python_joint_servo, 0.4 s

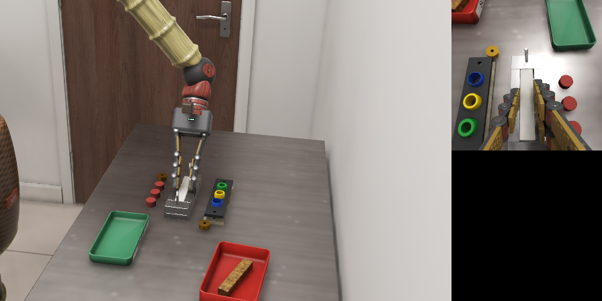R joints -13 33 32 75 -42 60 -46, 650 -17 53, -3 -61 -80, -100 4 0, 21. Torso joints 243. Camera 821 -1220 747, -6 89 -45, 99 9 5
arm.servo_j([-0.236, 0.574, 0.564, 1.307, -0.741, 1.039, -0.797])
arm.gripper.move(0.021)
torso.move(0.243)

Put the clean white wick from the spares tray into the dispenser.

arm.servo_j([-0.225, 0.563, 0.566, 1.316, -0.721, 1.012, -0.814])
arm.gripper.move(0.018)
